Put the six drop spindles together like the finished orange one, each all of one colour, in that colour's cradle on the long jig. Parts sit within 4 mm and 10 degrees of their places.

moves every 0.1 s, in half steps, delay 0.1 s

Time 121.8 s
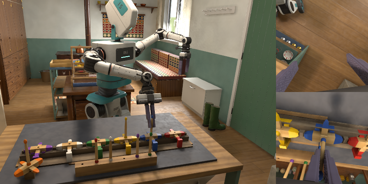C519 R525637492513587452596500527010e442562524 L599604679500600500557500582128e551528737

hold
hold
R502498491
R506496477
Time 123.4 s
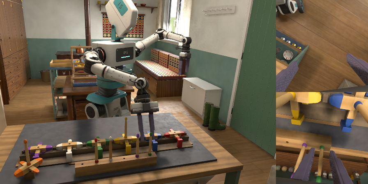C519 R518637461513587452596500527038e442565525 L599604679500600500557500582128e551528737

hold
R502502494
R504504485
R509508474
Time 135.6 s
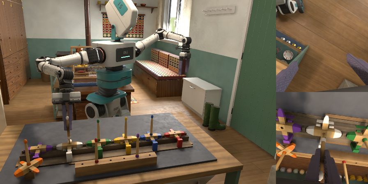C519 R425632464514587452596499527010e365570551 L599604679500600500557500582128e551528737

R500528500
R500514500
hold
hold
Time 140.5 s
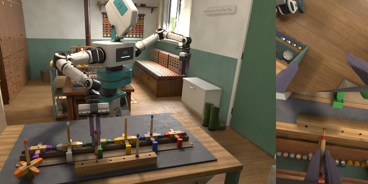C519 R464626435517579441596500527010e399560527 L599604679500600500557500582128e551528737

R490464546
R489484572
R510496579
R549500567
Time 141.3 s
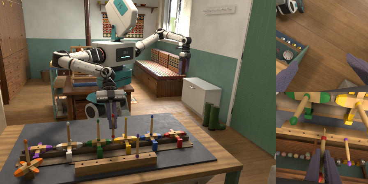C519 R482621458516578440596500527010e399558527 L599604679500600500557500582128e551528737

R624502541
R623502540e613480493
R623500540
R624498539
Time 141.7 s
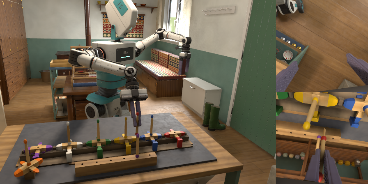C519 R509621466516579440596500527010e423554523 L599604679500600500557500582128e551528737

R624500541
R624498541e621504530
R623500540e619508542
R624500539e620514556
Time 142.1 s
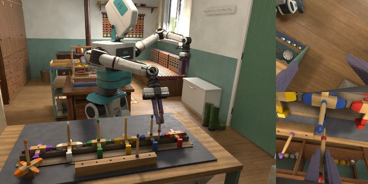C519 R537621475516579441596500527010e450553527 L599604679500600500557500582128e551528737

R612500544e609516563
R593498551
R555500562
R517502577
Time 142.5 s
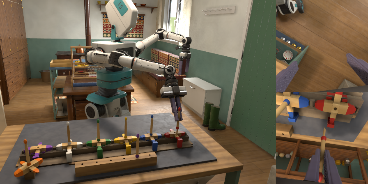C519 R559622486516579441596500527010e474557540 L599604679500600500557500582128e551528737

R492502575
R485502555
R489502532
R494502513
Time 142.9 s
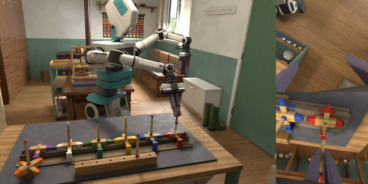C519 R558622501517578440596500527010e473555540 L599604679500600500557500582128e551528737

R500500503502500501500
hold
R500500500
R500506500
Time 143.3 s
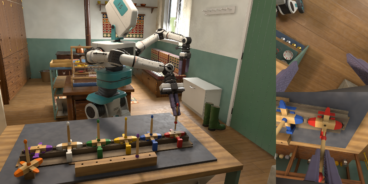C519 R558622501517579441596500527010e473555540 L599604679500600500557500582128e551528737

R501514498
R501524498
R500530500e503506503
R500536500
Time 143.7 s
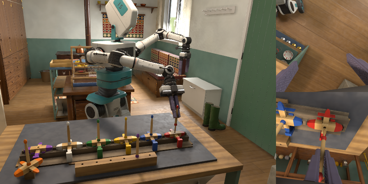C519 R558627501517579441596500527010e474556540 L599604679500600500557500582128e551528737

R500540500
R500542500
R500534500
R500522500
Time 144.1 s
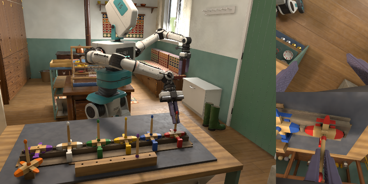C519 R558635501517579441596500527010e475560541 L599604679500600500557500582128e551528737

hold
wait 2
R500500500500500500528
hold
hold
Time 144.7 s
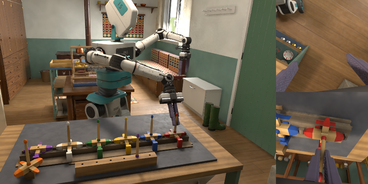C519 R558636501517579440596500527010e475561541 L599604679500600500557500582128e551528737

hold
hold
hold
R502498491
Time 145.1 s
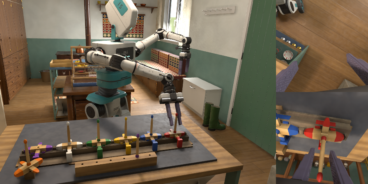C519 R558636501517579441596500527038e475561541 L599604679500600500557500582128e551528737

R508494475
R513488451
R517482423
R500484416503500500500
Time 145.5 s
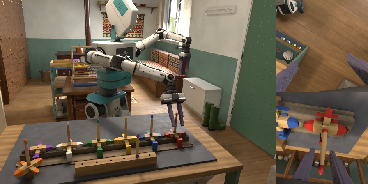C519 R560634493516579441596500527038e476562542 L599604679500600500557500582128e551528737

R467490431
R428498443504500501500e436482446 Le499500502
R398504451507500501500e406472432
R378508455509500502500
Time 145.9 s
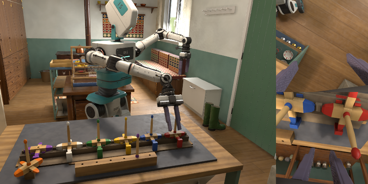C519 R546633477516581444596500527038e465561534 L599604679500600500557500582128e551528737

R373510459509500502500
R373508459509500502500
R374508460507500504500e389492470
R386510459507500504500e406496481
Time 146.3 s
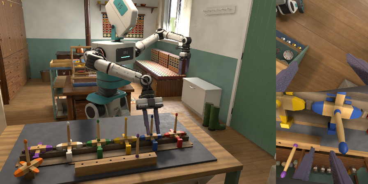C519 R522635469515584448596499527038e445559525 L599604679500600500557500582128e551528737

R405510457507500504500e427500491
R437508457e459502497
R472506458
R494504469502502501500
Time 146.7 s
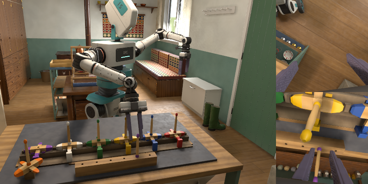C519 R504637459514586451596500528038e429559523 L599604679500600500557500582128e551528737

R502502486
hold
hold
R503502490
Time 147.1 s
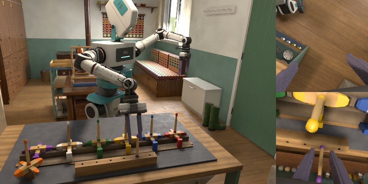C519 R504637457513587452596500527038e430560523 L599604679500600500557500582128e551528737

R507506480
R510510469
R512510461
R511508465
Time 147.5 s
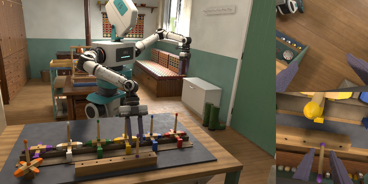C519 R506638452513587452596500527038e434561523 L599604679500600500557500582128e551528737

R508506475
R503502487
R501500496498500499500
hold
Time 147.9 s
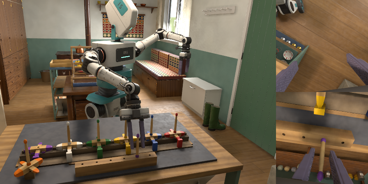C519 R507639447513587452596500527038e440564524 L599604679500600500557500582128e551528737

hold
R500500500500500500462
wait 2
R500500500
hold
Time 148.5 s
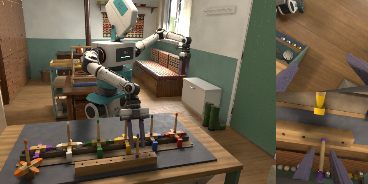C519 R507640447514587452596500527028e440564524 L599604679500600500557500582128e551528737

hold
R500498500
R500482500
R500464500
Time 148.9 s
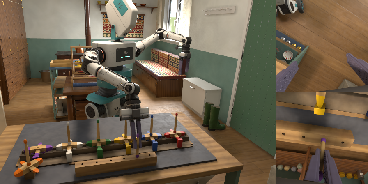C519 R507639447514587452596500527010e440564524 L599604679500600500557500582128e551528737

R500444500
R499432502
R496436515e480464499
R489452532
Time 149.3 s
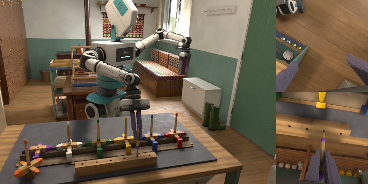C519 R507626447514586452596500527010e437559524 L599604679500600500557500582128e551528737

R474474556
R459492570
R435500547
R412502515
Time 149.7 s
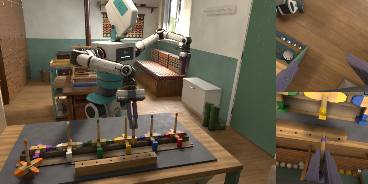C519 R498621460514586451596500527010e420554523 L599604679500600500557500582128e551528737

R390502489
R378502474
R375500469
R374500467
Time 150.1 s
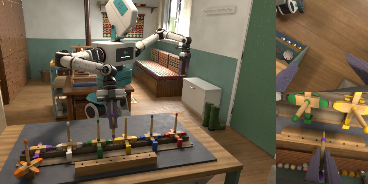C519 R472621456514586452596500527010e398559527 L599604679500600500557500582128e551528737

R374502467
R375502469
R374500467
R374500467
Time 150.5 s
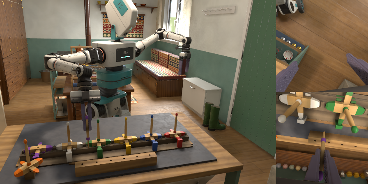C519 R448622450514587452596500527010e385563533 L599604679500600500557500582128e551528737

R374502467e456522534
R375500469e464526530
R375500469
R378500471
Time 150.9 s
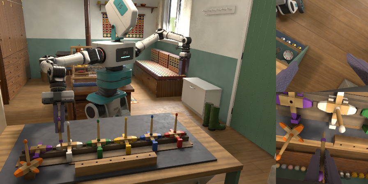C519 R420622443514587452596499527010e375568540 L599604679500600500557500582128e551528737

R388502484
R405502507
R431502542
R456502568e451534561
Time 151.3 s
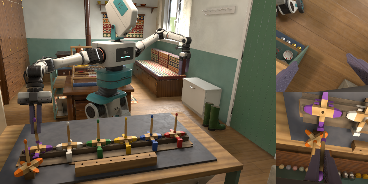C519 R397622442514587452596500527010e369571546 L599604679500600500557500582128e551528737

R475502565
R486502545
R495502522
hold
